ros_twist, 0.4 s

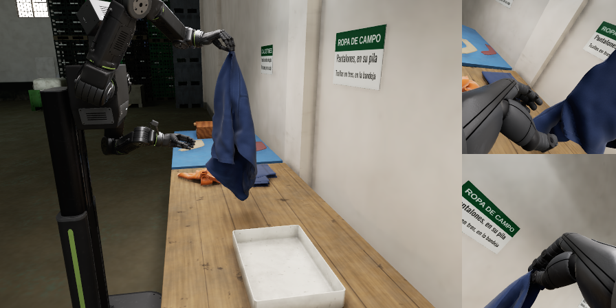R 559 -56 1511, 70 -25 -67, 63 -23 74, 0, tips 10 33 105, 19 41 105, 4 44 106, -11 38 103, -23 40 92. L 380 4 1130, 83 -47 -29, -49 -87 0, 49, tips 13 -9 104, 18 -71 105, 4 -70 105, -10 -71 102, -23 -73 92. Base. Camera 363 -1360 1470, 14 95 -28, 99 -15 -1

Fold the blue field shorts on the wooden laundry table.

right_twist: {linear: {x: 0.000, y: 0.000, z: 0.000}, angular: {x: 0.00, y: 0.00, z: 0.00}}
right_gripper: {position: 0.000}
right_thumb: {thumb_x: 0.000, thumb_y: 0.000, thumb_z: 0.000}
right_index: {index_x: 0.000, index_y: 0.000, index_z: 0.000}
right_middle: {middle_x: 0.000, middle_y: 0.000, middle_z: 0.000}
right_ring: {ring_x: 0.000, ring_y: 0.000, ring_z: 0.000}
right_little: {little_x: 0.000, little_y: 0.000, little_z: 0.000}
left_twist: {linear: {x: 0.000, y: 0.000, z: 0.000}, angular: {x: 0.00, y: 0.00, z: 0.00}}
left_gripper: {position: 0.050}
left_thumb: {thumb_x: 0.000, thumb_y: 0.000, thumb_z: 0.000}
left_index: {index_x: 0.000, index_y: 0.000, index_z: 0.000}
left_middle: {middle_x: 0.000, middle_y: 0.000, middle_z: 0.000}
left_ring: {ring_x: 0.000, ring_y: 0.000, ring_z: 0.000}
left_little: {little_x: 0.000, little_y: 0.000, little_z: 0.000}
cmd_vel: {linear: {x: 0.000, y: 0.000}, angular: {z: 0.000}}
